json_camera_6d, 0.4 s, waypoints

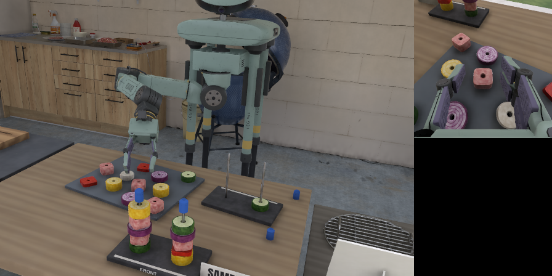R -191 77 1037, -1 82 -57, -100 -4 -4, 56. Base. Camera 526, 5 -93 -35
{"arm": {"position": [-0.191, 0.077, 1.037], "rotation": [0.057, -0.565, -0.823, -0.998, -0.041, -0.041], "gripper": 0.056}, "base": [0.000, 0.000, 0.000]}

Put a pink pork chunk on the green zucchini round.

{"arm": {"position": [-0.194, 0.117, 1.039], "rotation": [0.057, -0.565, -0.823, -0.998, -0.042, -0.040], "gripper": 0.051}, "base": [0.000, 0.000, 0.000]}
